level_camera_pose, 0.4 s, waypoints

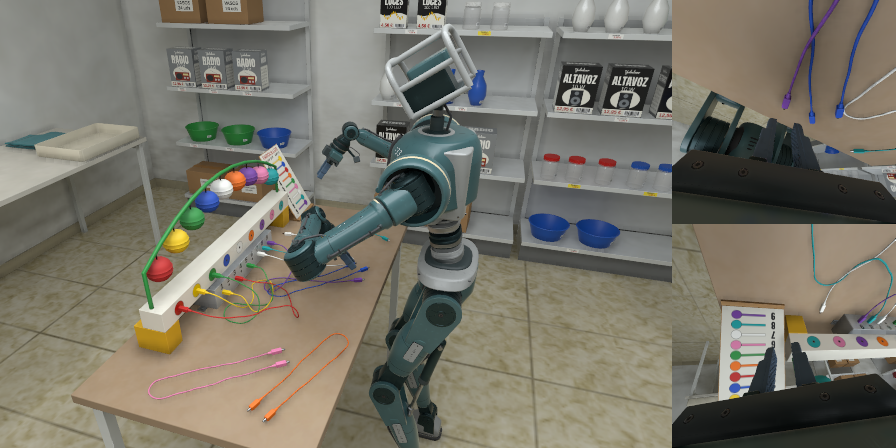R -65 686 1756, -56 82 -4, 7 0 -100, 22. L 45 816 1299, 56 82 8, -13 0 99, 22. Base. Camera 890, 0 46 89, 100 1 0
R484672689444582496507500400022 L511704575556582508487500599022 B500500500

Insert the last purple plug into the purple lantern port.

L516718576556582508486500599022
